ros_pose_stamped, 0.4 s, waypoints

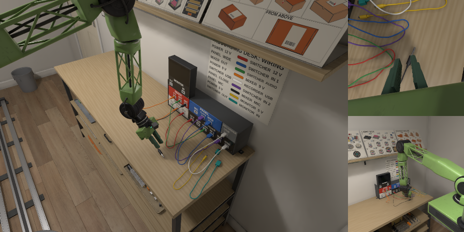R 815 -54 868, 30 -49 -82, -85 -53 0, 23. Base. Camera 472 -699 1676, 42 64 -65, 84 -54 1
pose: {position: {x: 0.8151, y: -0.0543, z: 0.8679}, orientation: {x: 0.833, y: -0.465, z: 0.262, w: 0.145}}
gripper: {position: 0.0230}
base: {forward: 0.0000, left: 0.0000, turn_left: 0.000}

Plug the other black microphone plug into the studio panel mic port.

pose: {position: {x: 0.8121, y: -0.0576, z: 0.8622}, orientation: {x: 0.694, y: -0.653, z: 0.222, w: 0.206}}
base: {forward: 0.0000, left: 0.0001, turn_left: 0.000}
